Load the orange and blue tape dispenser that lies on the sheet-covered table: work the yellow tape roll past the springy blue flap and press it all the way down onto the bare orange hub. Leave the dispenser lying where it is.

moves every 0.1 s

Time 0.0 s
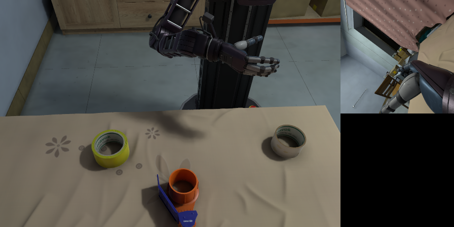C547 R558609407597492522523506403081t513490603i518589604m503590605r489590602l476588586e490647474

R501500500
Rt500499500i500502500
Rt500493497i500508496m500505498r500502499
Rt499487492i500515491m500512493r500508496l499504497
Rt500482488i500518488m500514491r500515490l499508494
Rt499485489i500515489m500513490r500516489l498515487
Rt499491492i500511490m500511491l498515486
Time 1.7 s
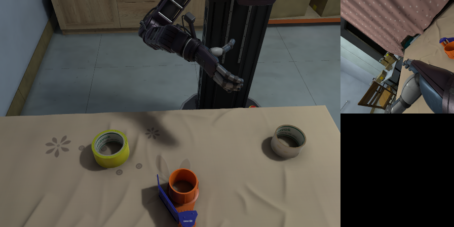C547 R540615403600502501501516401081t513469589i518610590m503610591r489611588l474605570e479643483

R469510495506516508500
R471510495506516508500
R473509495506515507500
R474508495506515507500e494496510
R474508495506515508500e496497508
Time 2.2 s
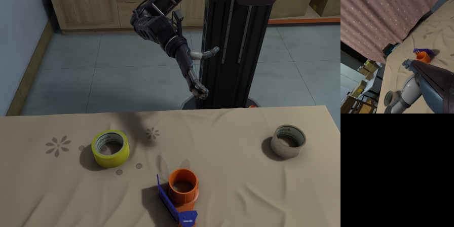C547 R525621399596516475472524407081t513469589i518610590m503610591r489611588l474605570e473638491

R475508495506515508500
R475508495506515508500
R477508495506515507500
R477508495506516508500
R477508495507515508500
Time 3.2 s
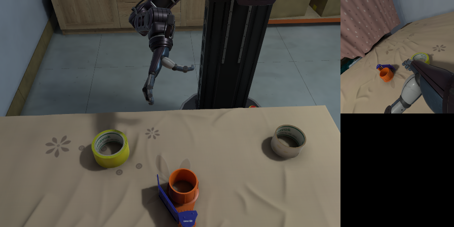C547 R499630393564547439424527441081t513469589i518610590m503610591r489611588l474605570e472637491

R477508494506515508500e487484493
R476508494506515508500e486481492
R475508494507516507500e485479491
R475509494507516507500e485476489
R474509494506515508500e485474488
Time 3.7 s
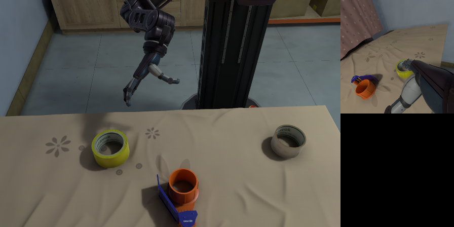C547 R485634389539560431408521466081t513469589i518610590m503610591r489611588l474605570e465627486

R473509493506515508500e488476486
R472509492506515508500e490477484
R471510491507515508500e488467481
R468512491506515507500e487460480
R463512491506515507500e490462480
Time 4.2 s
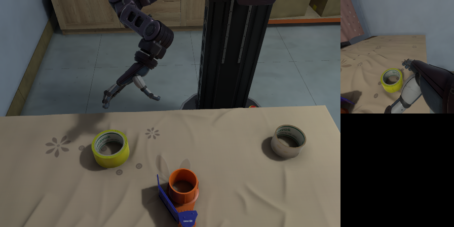C547 R470640385512571431401510493081t513469589i518610590m503610591r489611588l474605570e459613478

R464512493505513506500e496476483
R469510494505510506500e501491487
R480507496503507504500e503500492
R492503498
hold
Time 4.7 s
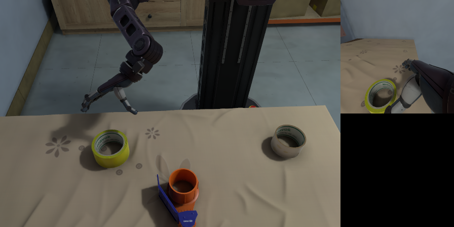C547 R456645382496576435400503509081t513469589i518610590m503610591r489611588l474605570e458607472

hold
hold
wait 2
R502499500
hold
hold
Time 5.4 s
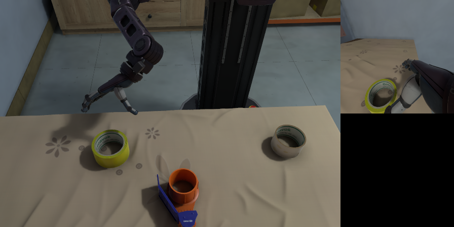C547 R456645382496576435400503509081t513469589i518610590m503610591r489611588l474605570e459607472

R501500500e499497499
R502507495e502499494
R503515488e506503488
R503523482e510508482
R503528479e512509479
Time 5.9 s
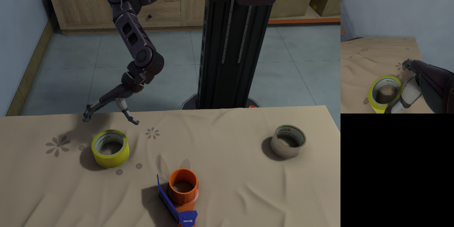C547 R457652377496576435400503509081t513469589i518610590m503610591r489611588l474605570e461608468

R501527479e513508480
R500523482
R500518486500500500500
R500514491
R501507495
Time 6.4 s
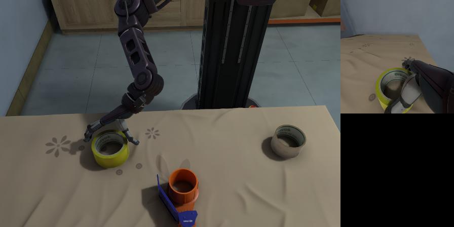C547 R457662369496576435400503509081t513469589i518610590m503610591r489611588l474605570e467613460

R501502499
hold
hold
Rt500504505i500494504m500495504r500495504l502496505
hold
Ri500495504m500495504r500495504l502496505
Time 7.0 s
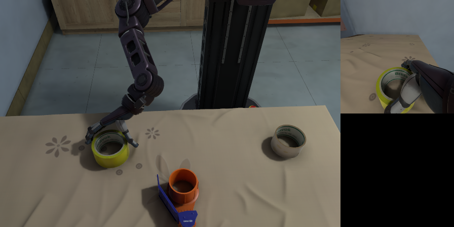C547 R457662369496576435400503509081t513472593i517605593m503606594r489607591l475602574e467613459

Rt500502502i500497503m500496504r500495504l501495505
Rt500502501i500497503m500496504r500495504l501495505
Ri500496504m500495504r500495504l501496504
Rt500497497i500495504m500494504r500494504l500496504
Ri500493504m500494504r500494504l500495504
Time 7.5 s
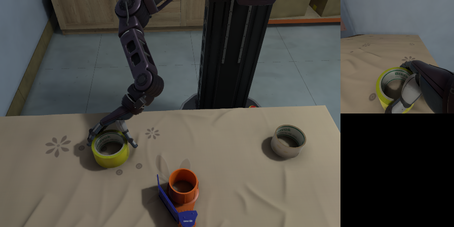C547 R457662369496576435400503509081t513474594i517601597m503600599r489600596l476596579e467613459

Ri500491505m500494503r500494503l500495504
Ri500497501m500494503r500494503l500496503
Rm500494503r500494503l500496503
Rl500494504
Rm500495502r500496502
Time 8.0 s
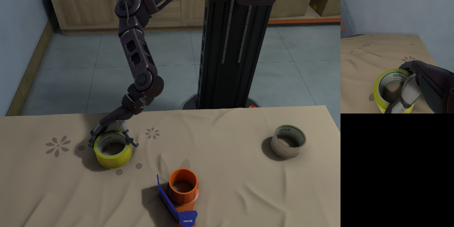C547 R457662369496576435400503509081t513471591i518597600m503592604r490591601l476588586e467613459

Ri500501499m500495501r500496501l500496503
Rm500495501r500496500l500497502
Ri500502500m500495501r500495500l500497502
Ri500503499r500495500
Rm500494500r500494500l500497502
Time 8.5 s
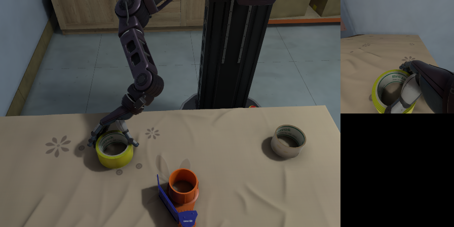C547 R457662369496576435400503509081t513470591i518599599m503587605r490585602l476583588e467613459

Rt499500500r500494500l500497501
Rt499500500m500495500r500494500l500497502
Rt499500500m500495500r500494500l500495502
Rm500494500r500494501l500495501
Rr500494501l500497501
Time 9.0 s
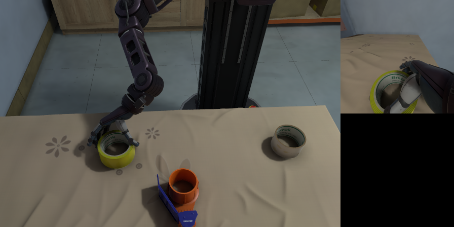C547 R457662369496576435400503509081t514469590i518600598m503582605r489580602l477575591e467613459

Rm500495500r500494500l500494501
Rt499501500m500495500r500495500l500494500
Rm500495500r500495500
Rm500495500r500494500l500496500
Rm500495500l500495500
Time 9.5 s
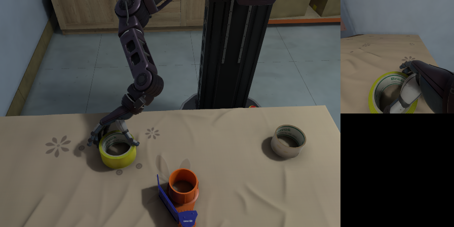C547 R457662369497576435400503509081t515468588i518600598m503578605r489576602l477568592e467613459

Rm500495500l500494500
Rm500495500r501495500
Rt497503503i500496502m500499500r501508500l500517497
Rt497506505i500494503m500499500
Rt497509507i500492503m500498500
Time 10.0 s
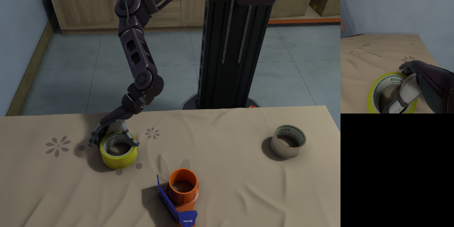C547 R457662369497576435400503509081t516469590i518596600m503577605r490581602l476581589e467613459

Rm500497500
R500501500
hold
Rt497507504
hold
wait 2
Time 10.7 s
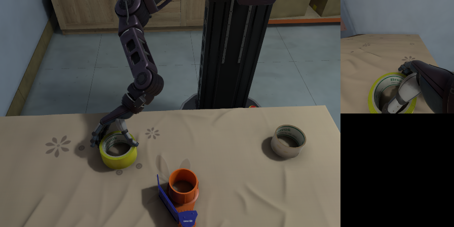C547 R457662369497576435400504509081t516471592i518592601m503578605r490582602l477583589e467613460

hold
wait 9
R500498500t497506504i500501500m500498500r500502500l500501499
R500494500t500504503i500506497m500511497r500511497l499509495
Rt497499499i500516491m500525491r500524489l498519486
Rt498495496i500517489m500528488r500522489l498521483
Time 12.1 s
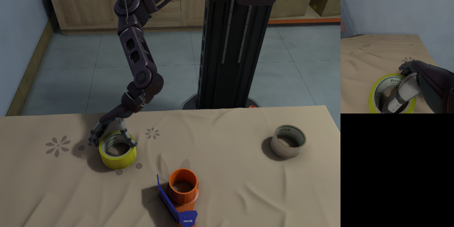C547 R457660369497576435400503509081t515474594i518598598m503588603r490593599l476590584e467612460

Rt496495495
Rt497497497m500512492r500509494
Rt499499499l499503496
R502499500
R506499499500500501500
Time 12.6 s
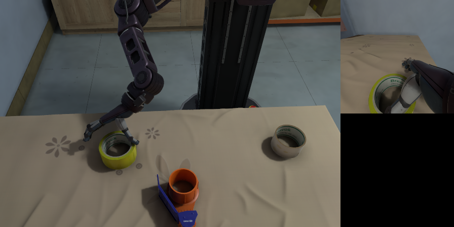C547 R457660369496576435400503509081t512469589i518610590m503610591r490611588l474604571e467613460

R511500499
R513501499500500502500e503498494
R513501499500500502500e502497494
hold
R504499500
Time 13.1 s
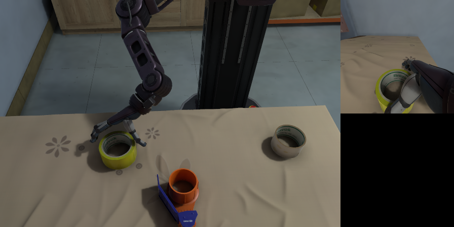C547 R462661368494576435400500509081t512469589i518610590m503611591r490611588l474605570e468612457

R501499501
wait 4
R500499501
hold
hold
R501500501
hold
hold
R501502501
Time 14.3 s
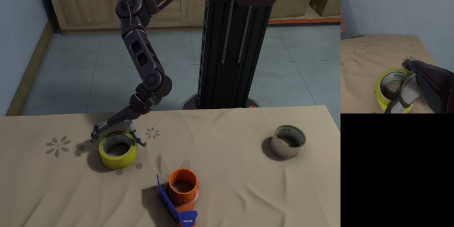C547 R462661368495576435400500509081t512469589i518610590m503611591r490611588l474605570e468612457

R500505501t500503503i500493505m501494505r500493505l502495506
R500505501t500510508i500487509m501488509r500487509l502489511
R501502500500500501500t500511509i500488509m500488509r500487509
Rt500509506i500489507m500488508r500488508l501490508
Rt500500501i500501500m500501500r500497502l500498501
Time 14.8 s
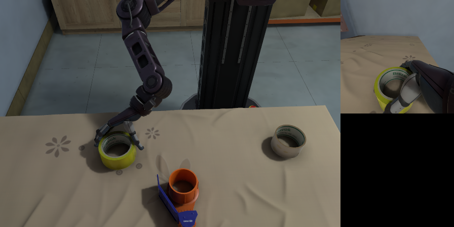C547 R462662368494576435400500509081t513477597i518600598m503598600r490597598l476594581e469613457

Rt500501500i500497501m500500499r500498502l500499501
Rt500504501i500496502m500499500r500498501l500499501
Rt500505502i500495503r500497502
R501499501t500506503i500494503m500496502r500496502l500497502
Rt500501501i500495503m500496503r500499501l500499501
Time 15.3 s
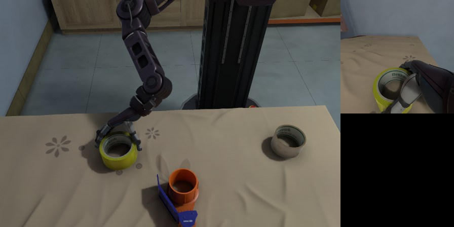C547 R461662368494576435400500509081t513481599i518597600m503596601r490593601l477591583e469613457

Rt500504503
Rt500503501i499497501m500501500r500498501l500498502
Rt500509503i499494502m500499500r500496501l500496502
Rt500511504i499492504m500497501r500495501l500496503
hold
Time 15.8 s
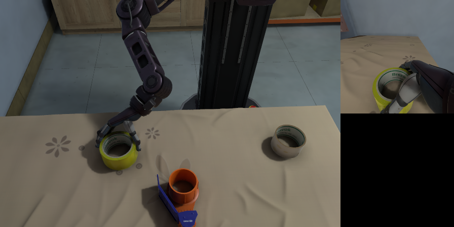C547 R462662368494576435400500509081t513484600i518597600m503594603r490591602l477587586e468613457

hold
Rt500509503i499490504m500497501r500497501
Rt500510503i499489504m500497501r500496501
hold
hold
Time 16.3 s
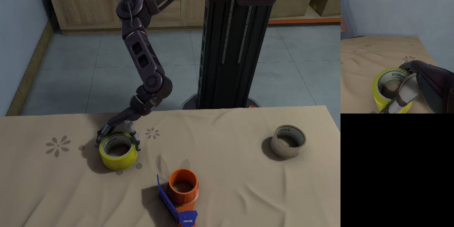C547 R461662369494576435400499509081t513485601i519597601m504594604r489590602l477586587e468613457

Rr500497501
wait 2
R500499500r500501500
R500498500
R500497500r500499500e498494499
R501497500e498492498
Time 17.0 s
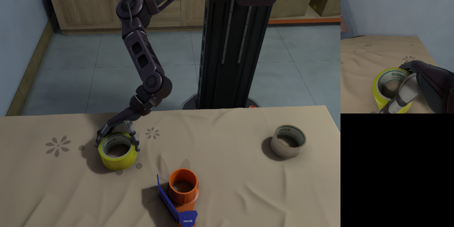C547 R461662368494576435400499509081t514486601i518597600m503595603r489592601l477586587e468612457

R501496501e498493498
Rr501500500e498495499
R501497501
hold
Rt499508502m500495501
